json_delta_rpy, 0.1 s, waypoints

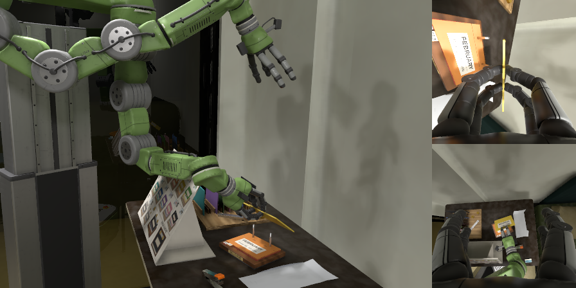R 464 405 563, 23 50 -83, 87 -48 -5, 126, tips 18 -74 147, 18 74 147, -18 74 147, -18 -74 147. L 434 396 161, 14 78 -61, 14 59 79, 0, tips 18 5 146, 18 -7 146, -18 -7 146, -18 6 145. Base. Camera 1063 -484 578, -66 72 -20, 73 68 2

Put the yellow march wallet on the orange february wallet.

{"right": {"position": {"x": 0.6, "y": -0.4, "z": 0.1}, "thumb": {"thumb_x": 0.0, "thumb_y": 0.1, "thumb_z": 0.0}, "index": {"index_x": 0.0, "index_y": -0.1, "index_z": 0.0}, "middle": {"middle_x": 0.0, "middle_y": -0.1, "middle_z": 0.0}, "ring": {"ring_x": 0.0, "ring_y": 0.1, "ring_z": 0.0}}, "left": {"position": {"x": -29.9, "y": -41.3, "z": -40.0}, "rotation": {"roll": 21.8, "pitch": -5.1, "yaw": 1.0}, "thumb": {"thumb_x": 0.0, "thumb_y": -24.8, "thumb_z": -15.9}, "index": {"index_x": 0.0, "index_y": 35.0, "index_z": -23.9}, "middle": {"middle_x": 0.0, "middle_y": 33.9, "middle_z": -22.9}, "ring": {"ring_x": 0.0, "ring_y": -32.9, "ring_z": -23.3}}, "base": {"forward": 0.5, "left": 0.2, "turn_left": 0.0}}
